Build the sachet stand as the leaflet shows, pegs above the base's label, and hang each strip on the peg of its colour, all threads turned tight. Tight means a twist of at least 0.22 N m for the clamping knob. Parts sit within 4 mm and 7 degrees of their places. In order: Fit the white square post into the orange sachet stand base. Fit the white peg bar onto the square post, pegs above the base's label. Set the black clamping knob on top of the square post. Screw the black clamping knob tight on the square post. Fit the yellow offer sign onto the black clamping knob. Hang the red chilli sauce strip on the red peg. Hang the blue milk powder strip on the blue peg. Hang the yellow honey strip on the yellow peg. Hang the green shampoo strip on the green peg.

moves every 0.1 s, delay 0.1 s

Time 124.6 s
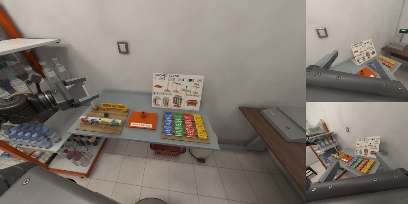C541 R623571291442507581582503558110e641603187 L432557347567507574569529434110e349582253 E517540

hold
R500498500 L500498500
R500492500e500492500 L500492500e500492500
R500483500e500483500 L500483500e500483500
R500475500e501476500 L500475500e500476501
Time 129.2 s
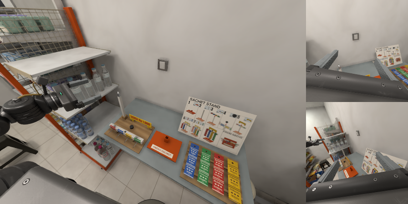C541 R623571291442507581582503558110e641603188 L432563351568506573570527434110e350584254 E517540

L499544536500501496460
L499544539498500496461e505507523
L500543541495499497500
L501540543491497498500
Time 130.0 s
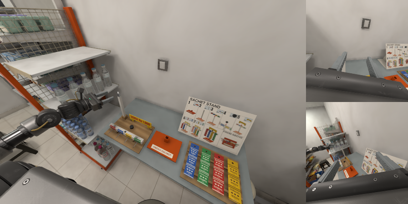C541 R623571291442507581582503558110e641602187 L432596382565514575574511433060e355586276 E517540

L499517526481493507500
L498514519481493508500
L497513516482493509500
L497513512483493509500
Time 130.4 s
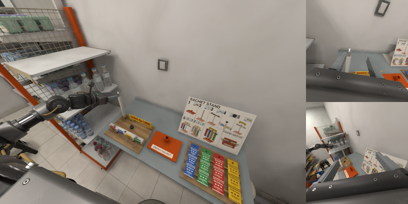C541 R623571291442507581582503558110e641602187 L432603394556538573579501439060e358582291 E517540

L497513510483493510500
L497513507484493511500
L497512506485494511500
L498512505487494509500
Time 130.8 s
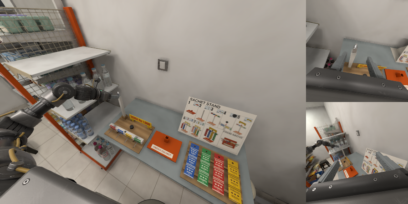C541 R623571291442507581582503558110e641602187 L431609398543561567585498447060e366581303 E517540

L499511505489495507500
L501511504492497506500
L502510504494498504500
L501506503
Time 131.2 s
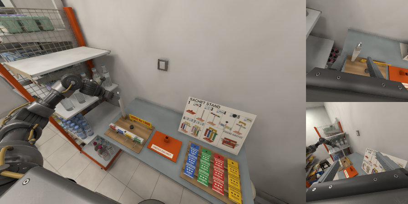C541 R623571291442507581582503558110e641602187 L430614400532574559588500453060e374580314 E517540

hold
hold
hold
L502507504
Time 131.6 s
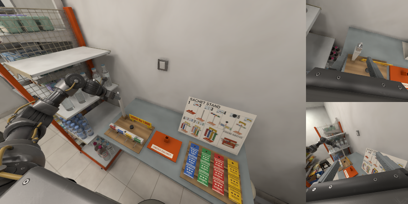C541 R623571291442507581582503558110e641602187 L431615401530576557589500454060e376581316 E517540

L505515510500499500500
L508522516
L509524519
L508522516
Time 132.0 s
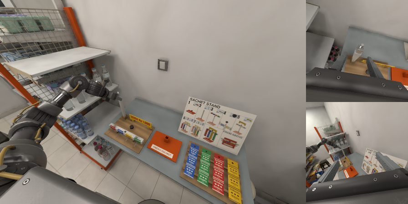C541 R623571291442507581582503558110e641603187 L432620404530577557589500454060e378583317 E517540

L506517512500500501460
L505512509500500501460
L504509508500500500460
L503507504500500500460
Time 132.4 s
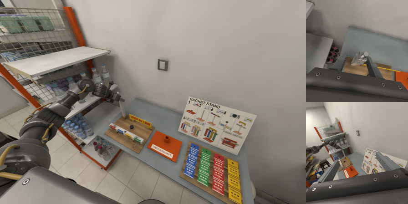C541 R623571291442507581582503558110e641602187 L435627410529577557589500454050e383587320 E517540

L501503502500500500464
hold
hold
hold
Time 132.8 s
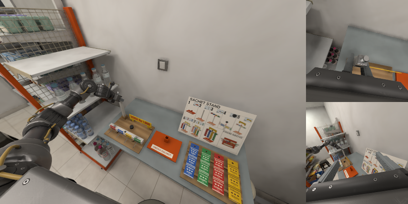C541 R623571291442507581582503558110e641602187 L436629411529577557589500454020e385587321 E517540

L499500500
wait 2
L500491499
L500482499
L500471500
L501467499
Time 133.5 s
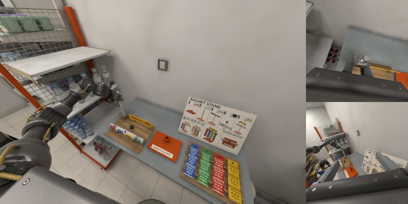C541 R623571291442507581582503558110e641602187 L436626411529577557589500454020e384586321 E517540

L505462494e499479508
L511460488500501501500e497473508
L519460480501501502500e495467507
L527461473501502503500e496465507
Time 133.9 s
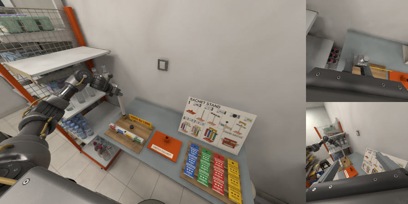C541 R623571291442507581582503558110e641602187 L438612409529577556589501454020e384578324 E517540

L533466468501502503500e500466508
L537471465501502502500e503466509
L540478465502501502500e508467511
L542485465503500501500e515469513
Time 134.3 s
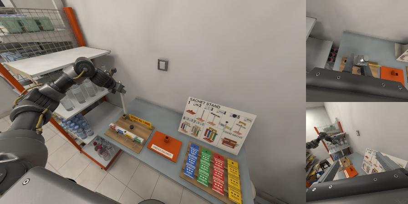C541 R623571291442507581582503558110e641603187 L450599397527577557588505452020e384564327 E517540

L546492466503500500500e522469515
L548500467502500500500e529470518
L549504470502499499500e538469521
L550508471e543467520
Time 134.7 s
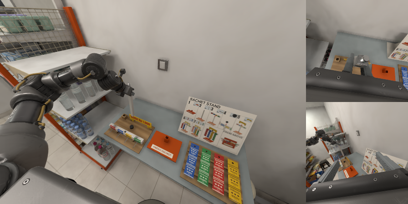C541 R623570291442507581582503558110e641602187 L468595384526575561588507453020e391552333 E517540

L551509472500499499500e550464519
L550511473499499499500e556463516
L551510473498500499500e563463512
L551510474498500499500e566462507
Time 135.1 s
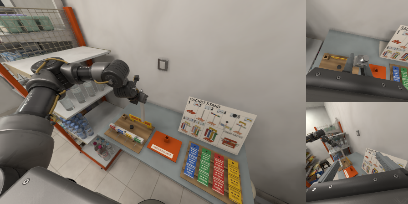C541 R623571291442507581582503558110e641602187 L488599373527574562589506454020e411538341 E517540

L551511474497500499500e570464501
L549511475497500499500e569469496
L548513475497500499500e566482494
L545513477497500499500e558497495
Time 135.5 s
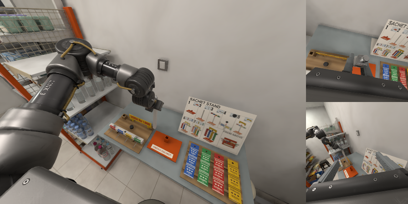C541 R623571291442507581582503558110e641602187 L508604363528576559589503454020e438525342 E517540

L539515481e548507496
L530515485498500499500e536510497
L518514490
L509511494
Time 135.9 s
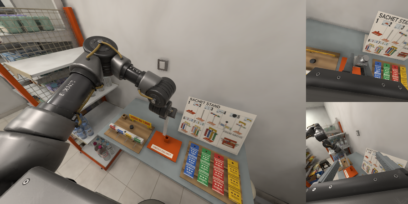C541 R623571291442507581582503558110e640602187 L524610355528577557589501454020e458525341 E517540

L503506498
L501502499
hold
hold
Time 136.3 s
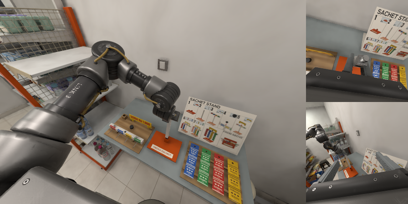C541 R623571291442507581582503558110e641603187 L527613354529578556589500454020e462528341 E517540

hold
L499500499
L499501498499500500500
L499503498
L500504499
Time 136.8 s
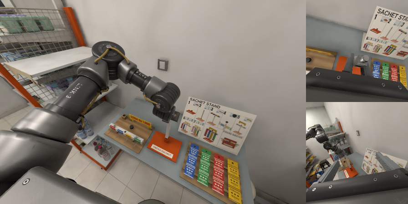C541 R623571291442507581582503558110e640603187 L527614353529578556589500454020e462528341 E517540

L500505500
L500506499
L500506499
L500505499
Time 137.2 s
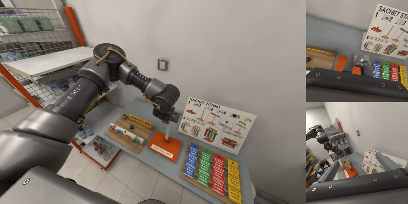C541 R623571291442507581582503558110e640603187 L527616353529578555589500454020e462530341 E517540

L499506500
L500500500
L500500501
hold
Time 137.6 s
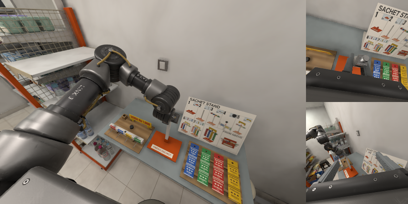C541 R623571291442507581582503558110e641603188 L527616353529578556589500454020e462531342 E517540

hold
hold
hold
hold
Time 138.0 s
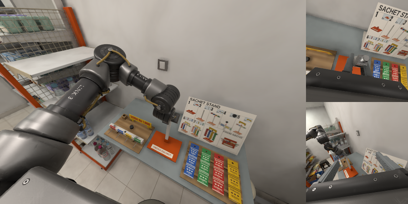C541 R623571291442507581582503558110e641603187 L527616353529578555589500454020e462531341 E517540

L499497501
L499495501
L500493500
L500493500501500500500
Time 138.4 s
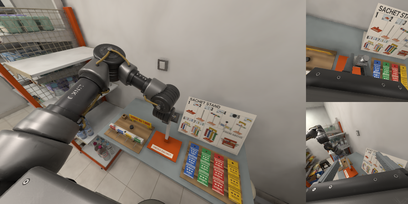C541 R623571291442507581582503558110e640603187 L527616353529578555589500454020e462530341 E517540

L500497500
L499502500
L499506500
L500506500
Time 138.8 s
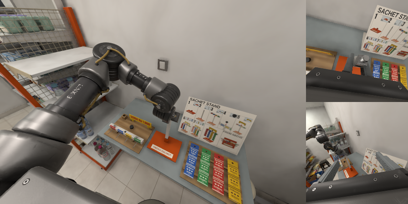C541 R623571291442507581582503558110e640603187 L527615354529578556589500454020e462530341 E517540

L500505500
L500505499
L500507499
L500499500
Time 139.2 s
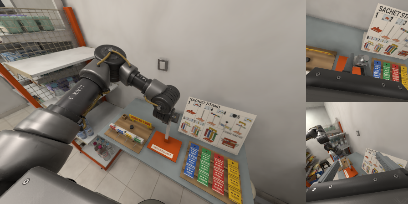C541 R623571291442507581582503558110e641603188 L527616354529578556589500454020e462531341 E517540

hold
hold
hold
hold
